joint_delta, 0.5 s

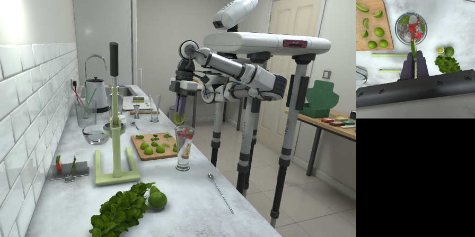R joints -107 102 64 115 71 102 151, 531 301 1138, 12 4 -99, -27 96 1, 7. Torso joints 667. Base. Camera 803 1094 1376, -31 -90 -30, -95 31 4

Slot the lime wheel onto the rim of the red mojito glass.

R515482534503534478496501 B500500500
